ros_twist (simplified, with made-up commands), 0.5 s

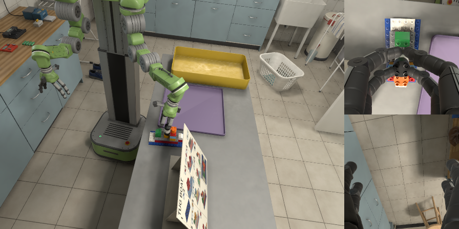R 428 -166 107, 0 0 -100, 0 100 0, 126, tips 18 -74 147, 18 74 147, -18 74 147, -18 -74 147. L 493 512 132, 5 -18 -98, -98 -20 -1, 1, tips 18 10 144, 18 -7 143, -18 -16 146, -18 17 146. Base. Camera 1300 673 1044, -69 -11 -71, -24 97 8

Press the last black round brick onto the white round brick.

right_twist: {linear: {x: 0.000, y: 0.000, z: 0.000}, angular: {x: 0.00, y: 0.00, z: 0.00}}
right_gripper: {position: 0.126}
right_thumb: {thumb_x: 0.000, thumb_y: 0.000, thumb_z: 0.000}
right_index: {index_x: 0.000, index_y: 0.000, index_z: 0.000}
right_middle: {middle_x: 0.000, middle_y: 0.000, middle_z: 0.000}
right_ring: {ring_x: 0.000, ring_y: 0.000, ring_z: 0.000}
left_twist: {linear: {x: -0.002, y: 0.001, z: -0.008}, angular: {x: 0.00, y: 0.00, z: 0.00}}
left_gripper: {position: 0.001}
left_thumb: {thumb_x: 0.000, thumb_y: 0.000, thumb_z: 0.000}
left_index: {index_x: 0.000, index_y: 0.000, index_z: 0.000}
left_middle: {middle_x: 0.000, middle_y: 0.000, middle_z: 0.000}
left_ring: {ring_x: 0.000, ring_y: 0.000, ring_z: 0.000}
cmd_vel: {linear: {x: 0.000, y: 0.000}, angular: {z: 0.000}}
